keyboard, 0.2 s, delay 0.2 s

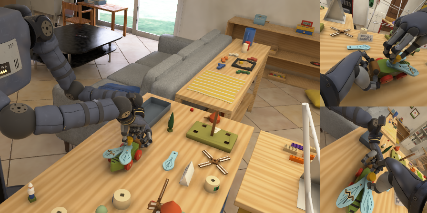R -42 684 950, 0 100 0, 42 0 91, 34, tips 15 23 124, 25 72 125, 6 72 125, -10 42 57, -22 42 52. L -20 752 1001, -36 60 -72, -90 0 44, 26, tips 16 -21 107, 16 -78 108, 6 -45 62, -10 -43 56, -22 -42 51. Camera 781, 6 49 87, 99 -11 0

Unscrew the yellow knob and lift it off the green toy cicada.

R> f1 k1 e16 z2 index -1 0 0 little 0 0 1 L> x15
